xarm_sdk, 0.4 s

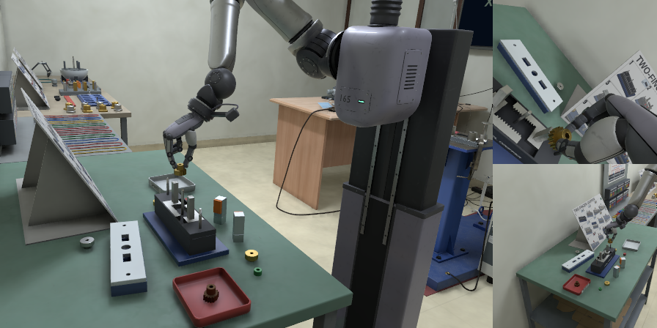R 459 -201 153, 0 -1 -100, 97 -24 0, 5, tips 13 26 104, 13 49 105, 6 38 53, -9 36 47. Base. Camera 886 547 436, -61 -73 -31, -78 63 5
arm.set_servo_cartesian([458.8, -201.1, 153.4, -179.9, 0.4, 75.9])
arm.set_gripper_position(53)
arm.move_thumb(13.1, 26.2, 104.1)
arm.move_index(13.2, 49.4, 105.3)
arm.move_middle(5.7, 38.2, 52.7)
arm.move_ring(-9.0, 35.7, 46.6)
base.move(0.0, 0.0, 0.0)

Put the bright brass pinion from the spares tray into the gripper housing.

arm.set_servo_cartesian([478.8, -155.8, 141.9, -180.2, 0.1, 81.1])
arm.set_gripper_position(0)
arm.move_thumb(14.5, 37.8, 100.4)
arm.move_index(15.0, 38.2, 101.3)
arm.move_middle(5.6, 38.2, 52.6)
arm.move_ring(-9.1, 35.7, 46.5)
